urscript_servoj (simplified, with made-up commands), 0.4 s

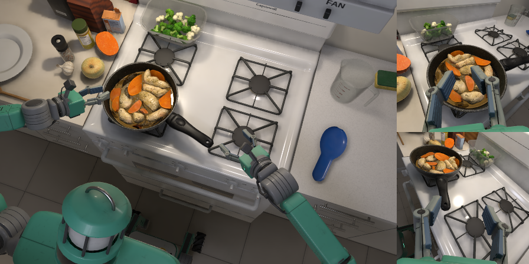R joints 134 74 60 130 103 32 4, 469 -235 234, 55 68 -49, 78 -63 1, 70. L joints 127 68 59 134 52 32 76, 508 221 200, 74 -52 -43, -44 -85 28, 30. Torso joints 298. Base. Camera 99 -255 1282, 33 12 -94, 31 -95 -1
right: servoj([2.3430, 1.2897, 1.0503, 2.2654, 1.7948, 0.5602, 0.0664])
right: rq_move(102)
left: servoj([2.2189, 1.1799, 1.0301, 2.3373, 0.8992, 0.5526, 1.3340])
left: rq_move(190)
set_torso([0.298])
set_base([0.000, 0.000, 0.0000])

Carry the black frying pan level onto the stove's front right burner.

right: servoj([2.1652, 1.0591, 1.0684, 2.1367, 1.9909, 0.5846, -0.2446])
left: servoj([2.3083, 1.1112, 0.8654, 2.1153, 1.4188, 0.5756, 0.8834])
set_base([0.000, 0.000, -0.0001])
